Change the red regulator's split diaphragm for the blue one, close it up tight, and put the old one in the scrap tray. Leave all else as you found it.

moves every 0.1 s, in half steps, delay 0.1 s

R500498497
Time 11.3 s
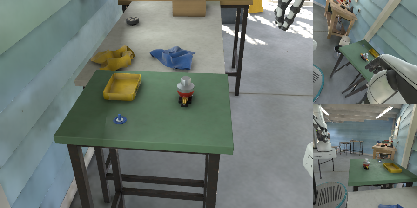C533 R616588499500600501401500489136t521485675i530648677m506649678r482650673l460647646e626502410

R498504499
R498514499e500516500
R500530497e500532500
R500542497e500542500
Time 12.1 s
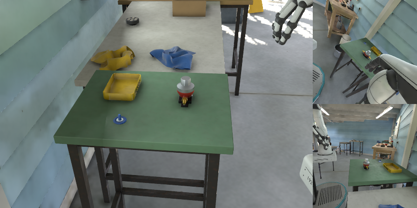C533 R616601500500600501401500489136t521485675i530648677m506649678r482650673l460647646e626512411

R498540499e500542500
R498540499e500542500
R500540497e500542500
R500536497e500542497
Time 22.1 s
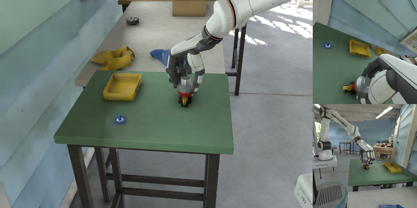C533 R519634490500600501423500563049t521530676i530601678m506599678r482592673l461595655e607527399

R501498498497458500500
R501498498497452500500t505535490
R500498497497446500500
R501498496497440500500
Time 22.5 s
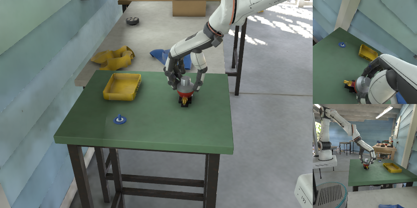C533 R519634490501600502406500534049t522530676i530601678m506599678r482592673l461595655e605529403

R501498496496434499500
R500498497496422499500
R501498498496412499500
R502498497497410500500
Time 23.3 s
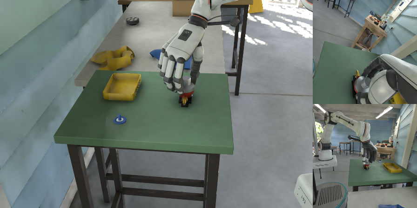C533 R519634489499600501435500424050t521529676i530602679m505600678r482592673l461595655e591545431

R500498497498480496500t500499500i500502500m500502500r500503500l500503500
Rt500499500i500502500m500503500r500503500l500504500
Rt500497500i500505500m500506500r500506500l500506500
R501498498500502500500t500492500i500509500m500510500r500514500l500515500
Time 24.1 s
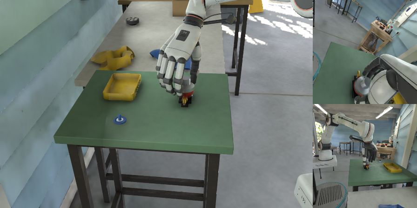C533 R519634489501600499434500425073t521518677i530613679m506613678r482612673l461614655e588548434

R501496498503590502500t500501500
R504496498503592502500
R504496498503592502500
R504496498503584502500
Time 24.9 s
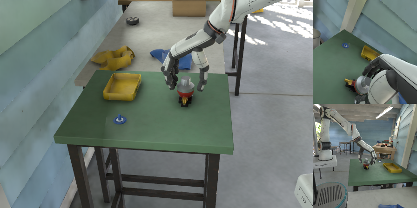C533 R519634490500600499407501536072t521519677i530613679m506613678r482614673l461617655e605530406

R501498498503542500500
R500498497503540500500
R500496497503538500500
R500496497503536500500
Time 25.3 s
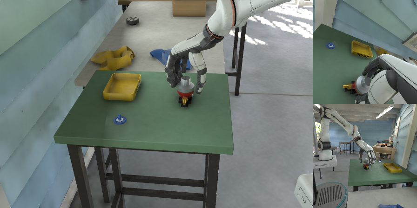C533 R519634489500600499424501564072t521519677i530613679m506613678r482614673l461617655e607528400

R500496497503536500500
R500498497502536497500
R500498497502536497500
R498498499501538498500
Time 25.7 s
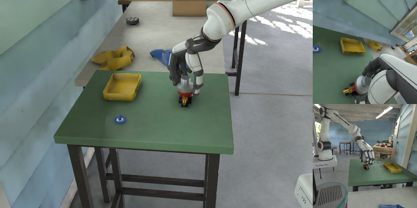C533 R519634489500600499444501583072t521519677i530613679m506613678r482614673l461617655e607527397

R501498498503542500500
R501500498501548498500
R498498499501558498500
R497498500502568497500t500503500i500497499m500497499r500498500l500499500
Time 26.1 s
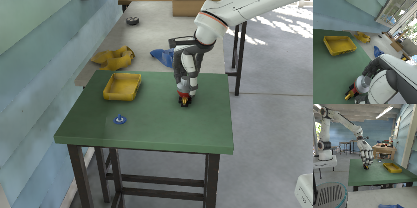C533 R519634489499600499475501597072t521519677i530613679m506613678r482614673l461617655e605527397

R498498499502578497500i500498499m500498499r500497500l500496500
R500498500501586498500t501507499i500496499m500497499
R500500500501592498500t500501500i499500500m499500500
R498500499501592496500t500504500i500498500m500499500r500495500l500495500
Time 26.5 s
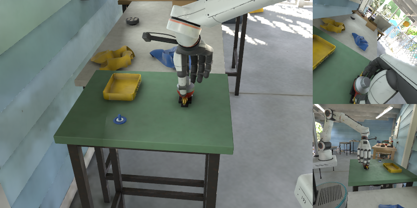C533 R519633489498600500535501594065t522524676i530609677m506611677r482611673l461613655e594531401

R498500499500590497500t500500501i500499501r500498500l500499500
R498500499500588497500t500504500i500496500m500496500r500495500l500496500
R500500500500588497500t500504500i500496500m500496500r500495500l500496500
R500502500498582499500t500505500i500495500m500496501r500495500
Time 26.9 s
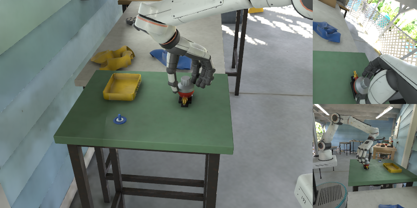C533 R519633489499600501586500550060t522526677i530607678m506609677r482607673l461610655e578541411

R501502498497554500500t500504500i500496500m500496500r500495500l500495500
Rt500499500i500496500m500495500r500495500l500495500
R502498497498502499500i500501500m500495500r500495500l500495500
R501498498m500495500r500495500l500495500
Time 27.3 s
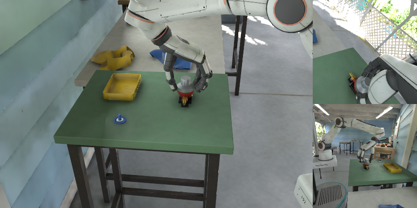C533 R519633490500600500598500520054t522528677i530604678m506603678r482600673l461603655e570550418

Rm500495500r500495500l500495500
Rt500505499i500497499m500499499r499500500l500499500
R501498498500494500500t500511498i500493499m500498499r500502500
R501498498500464500500t501516498i500491499m500497499
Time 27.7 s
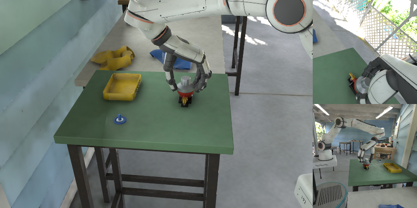C533 R519633490500600500598500521053t522529676i530604678m505602678r482596673l460599655e569550419

R501496498499432502500m500496499
R502496497500416503500t501514498i499492499m501495499r500499500
R504496498502410501500i499491499m501494499l500499500
R502496497502410501500
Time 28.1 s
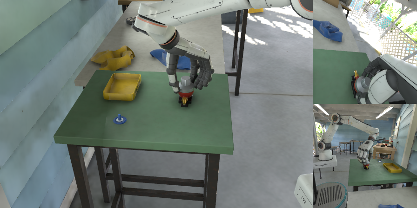C533 R519634489500600499575500566050t522531677i530603678m506602678r482597673l460600655e577541411

R502498497499410502500
R502498497499408502500
R502498497500410503500
R503498495500418503500
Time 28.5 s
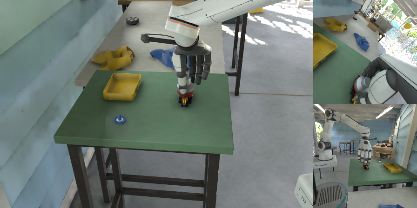C533 R519633489501600499515501599050t522531677i530603678m506601678r482597673l460599655e593531401

R503498495499426504500
R504498498498434503500
R504498498499446502500
R502500497499454502500
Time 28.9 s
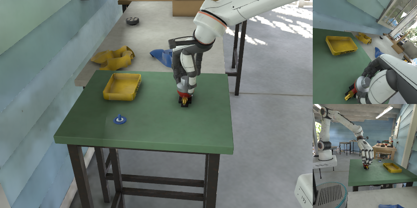C533 R519633489501600500462501593050t522531677i530603678m506602678r482597673l460599655e604528397

R502500497498460503500
R504498498498464503500
R504500498499464502500
R502500497497464500500
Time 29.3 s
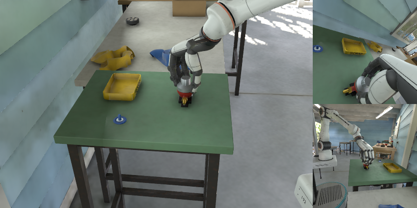C533 R519633489500600501436500577050t522531677i530604678m506602678r482597673l460599655e607527397

R502500497497464500500
R502500497497462500500
R502498497497462500500
R502500497497456500500
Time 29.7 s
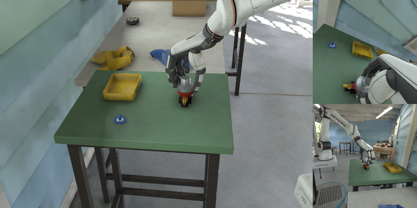C533 R519633489501600501417500556050t521531677i530603678m506602678r482597673l460599655e607528399

R502498497497452500500
R502498497496446502500
R502500497496438502500
R503498500497432500500
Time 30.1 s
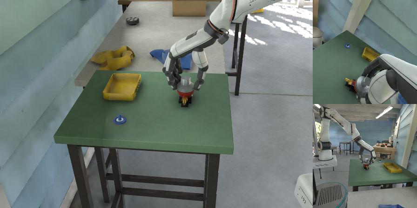C533 R519633489500600501402500520050t521531676i530603678m506602679r482597673l460599655e605529406

R503498500497422500500
R501498498496412499500
R501498498496410499500
R501498498497412498500t501509499i500493499m500496499
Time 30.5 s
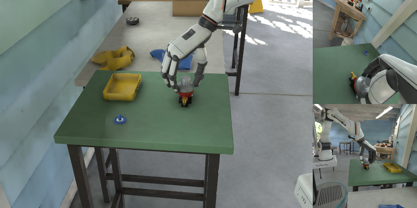C533 R520633489500600501408500460050t521531677i530603678m506602678r482597673l460599655e598536420

R502498497498414499500t500503500i500498500m500499500
R503498500497424498500t500499500i500501500m500501500r500501500l500501500
R501498498497456498500i500502500m500502500r500502500l500502500
R501500498t501499500i500503500m500502500r500503500l500503500
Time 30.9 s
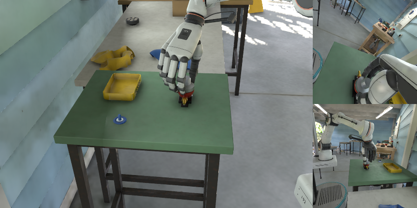C533 R520633489499600501446500416053t521529677i530604679m505603679r482597673l460599655e588548433

Rt500499500i500503500m500503500r500503500l500503500
R501500498498500499500t500494500i500506500m500506500r500508500l500508500
Rt500490499i500508499m500509499r500515500l501513500
Rt500492499i500506499l501512500
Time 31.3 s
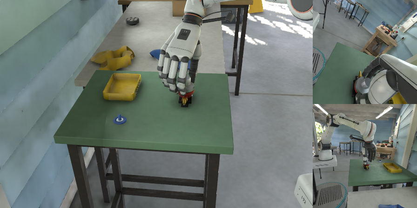C533 R520633489500600500448500414062t521525677i530609679m505608679r482604673l460606655e587550435

Rt500496500r500507500l500508500
R501498498501510498500
R501498498501542498500
R502496497500572500500
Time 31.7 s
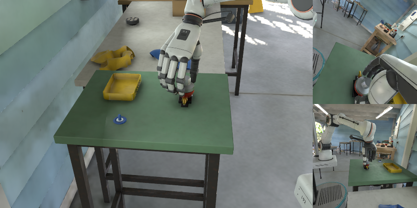C533 R520633489501600500442500418073t521519677i530614678m505614678r482614673l461616655e587550435

R502496497502586501500i500499500
R501496496503590502500
R502496497503592502500
R502496497503590502500
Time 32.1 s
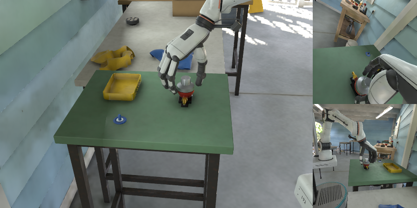C533 R520633489501600499405501469073t521519677i530613678m505614678r482614673l461617655e597538423

R501496498504582501500
R500496497504572501500
R500496497504562501500m500499500
R500498497504554501500
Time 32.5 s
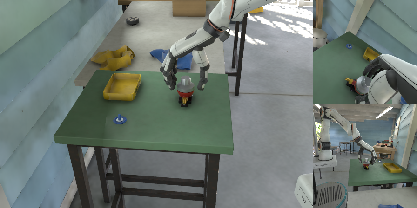C533 R520633489501600499404501528073t521519677i530613678m505614678r482614673l461617655e604530408

R500498497503548500500
R500498497503542500500
R500498497503538500500
R500498497503538500500
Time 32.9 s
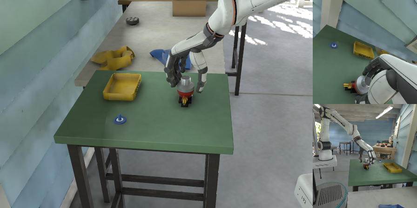C533 R520633489500600499420501560072t521519677i530613678m505613678r482614673l461617655e607528400

R500498497503536500500
R498496499503536500500
R498498499501536498500
R498500499501536498500
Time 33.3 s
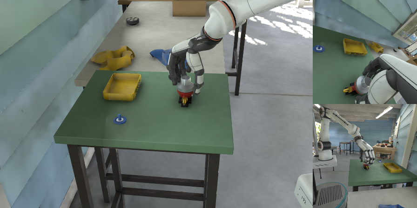C533 R519633489500600499440500580072t521519677i530613678m505613678r482614673l461617655e607527397

R500500497501540498500
R500498497501544498500
R500498500502554497500
R499498502502564497500
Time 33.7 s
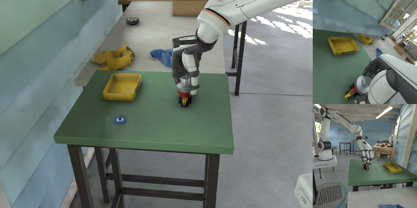C533 R519633489499600499468501595072t521519677i530613678m505613678r482614673l461617655e606527396

R497498500502574497500t501504500i500497500m500497500r500497500l500497500
R499500502502582497500i500498500m500499500
R499500502502588497500t500501500i500499500r500499500l500501500
R500500500501592498500t500502500i500499500m500499500r500499500l500499500
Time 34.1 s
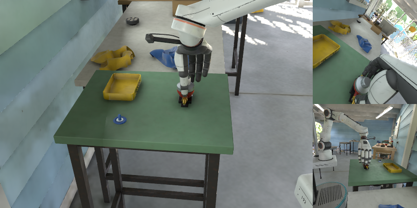C533 R519633489499600500525500597067t521522677i530611678m505611678r482611673l460614655e596530400

R498500499500592497500t500506499i500497500m500497500r500494500l501494500
R500500500500590497500t500503500m500496500r500496500l501498500
R500500500500588497500t500504500i500496500m500495500r500494500l500497500
R501502498498586499500t500503500i500496500m500495500r500494500l500497500
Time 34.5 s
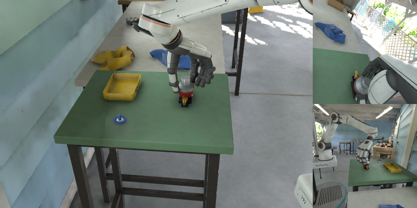C533 R519633490499600501581500558061t521526676i530608678m505608678r482607673l461612656e580539409

R501502498498572499500t500504500i500496500m500495500l500497500
R501502498498540499500t500504500i500496500m500495500r500494500l500497500
R501500498498512499500t500499500i500496500m500495500r500494500l500497500
Rt499500500i500501500m501500500r500498500l500496500
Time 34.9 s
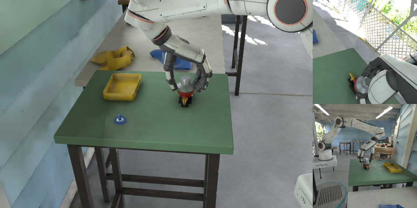C533 R519633489500600500598500520053t522529677i530604678m505602678r482600673l461608655e570550418

Rt500506499i500498500m501500500l500495500
R501498498500486500500t501513498i500495499m500498499
R501498498500454500500t501515498i500493499m500496499
R502496497499426502500t501513498
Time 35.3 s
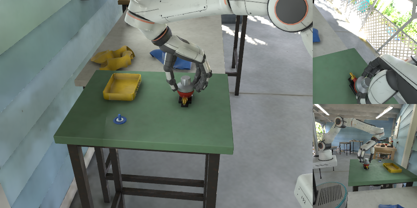C533 R519633490500600500596500528051t521530676i530604678m506602678r482599673l461603655e570549418

R502496497499412502500t501514498i499492499m500494499r500499500l500498500
R504496498502410501500
R502496497502408501500
R502496497500408503500
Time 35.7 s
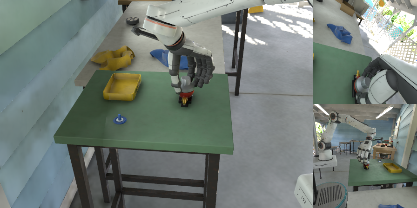C533 R519633489500600499559500581050t522531677i530603678m505601678r482598673l461601655e582537407

R502496497500408503500
R504498498500412503500
R502498497500420503500
R503498495499426502500
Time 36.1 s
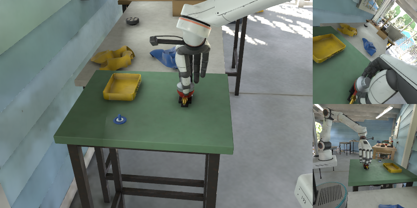C533 R519633489501600500495501600050t522531677i529603678m505601678r482598673l461601655e598529399

R504498498499438502500
R504498498499450504500t499513497i500491498
R504498498499456504500
R504498498499460502500
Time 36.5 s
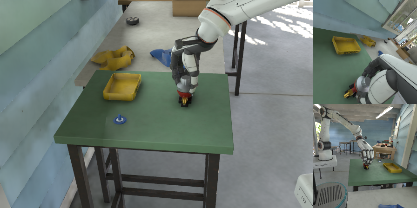C533 R519633489501600500452500588050t521532676i530604678m505602678r482598673l461601655e606527396

R503498500499464502500
R501498498499464502500
R503498500497464500500
R503498500497464500500
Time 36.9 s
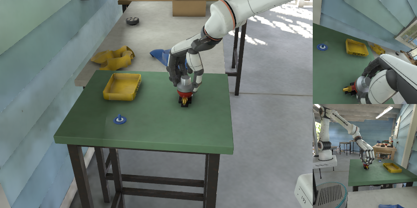C533 R519633489501600501429500571050t521532676i530604678m505602678r482598673l461601655e607527397

R504498498499462502500
R504498498499460502500
R501498498497456500500
R501498498497452500500
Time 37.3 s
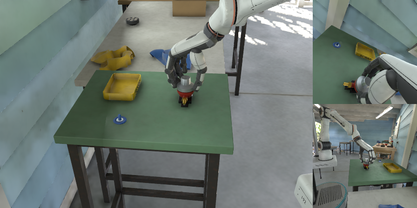C533 R519633489501600501412500547050t521532676i530604678m505602678r482598673l461601655e607528401

R503496500496444502500
R503496500496436502500
R501498498497428500500
R501498498497418500500
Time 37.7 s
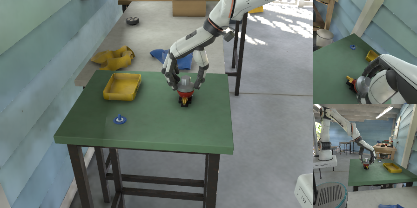C533 R520633489500600501400500504050t520532676i530604678m505602678r482598673l461601655e604531409

R503496500497410500500
R503496500496408499500
R501496498497412498500t501507499i500495500m501496499
R501496498497414498500t500501500i500499500m500499500
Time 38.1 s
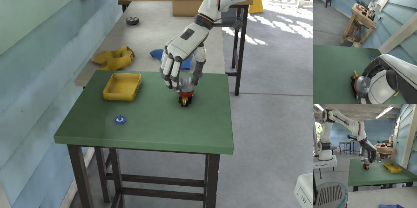C533 R520633489499600502419500441050t520531676i530603678m505602678r482598673l461601655e595540425

R501496498497430498500t500499500i500501500m500501500r500501500l500501500
R501498498497466498500t500499500i500502500m500502500r500502500l500502500
Rt500499500i500502500m500503500r500503500l500503500
Rt500498500i500503500m500503500r500503500l500504500
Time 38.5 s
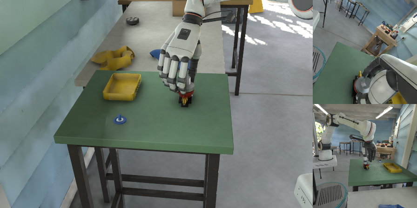C533 R520633489499600501449500414054t520529676i530605678m505604678r482599673l461602655e587549434

Rt500491500i500508500m500508500r500511500l500512500
R501498498498508499500t501491500i500508500m500508500r500513500l500512500
R501498498498538499500i500505500m501506499l500510499
R501498498501570498500t501498500i500501500
